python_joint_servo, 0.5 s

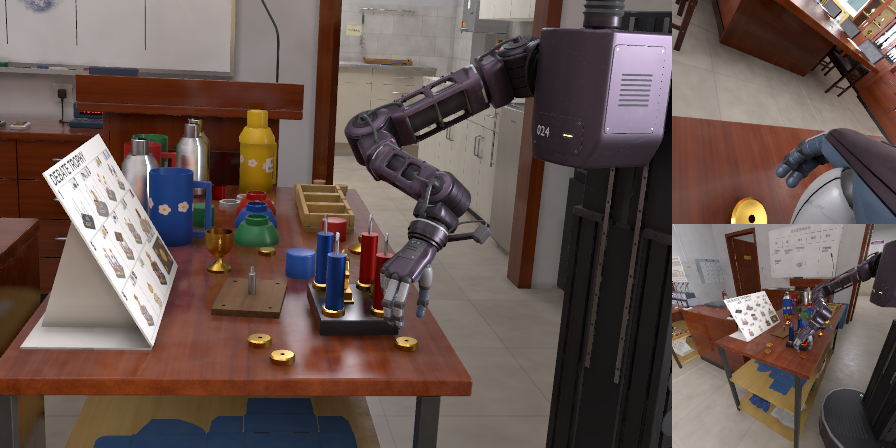R joints 62 24 -102 114 20 -72 82, 411 41 815, 0 0 -100, 92 39 0, 50, tips 12 8 105, 20 71 105, 6 70 105, -8 34 55, -18 33 50. Torso joints 682. Base. Camera 1051 1065 1245, -43 -87 -23, -90 43 5
arm.servo_j([1.084, 0.424, -1.779, 1.993, 0.343, -1.259, 1.427])
arm.gripper.move(0.050)
arm.move_thumb(0.012, 0.008, 0.105)
arm.move_index(0.020, 0.071, 0.105)
arm.move_middle(0.006, 0.070, 0.105)
arm.move_ring(-0.008, 0.034, 0.055)
arm.move_little(-0.018, 0.033, 0.050)
torso.move(0.682)
base.move(0.000, 0.000, 0.000)

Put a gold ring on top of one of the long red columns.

arm.servo_j([1.045, 0.421, -1.790, 1.943, 0.302, -1.218, 1.424])
arm.move_thumb(0.013, 0.009, 0.105)
arm.move_index(0.020, 0.070, 0.105)
arm.move_middle(0.006, 0.070, 0.106)
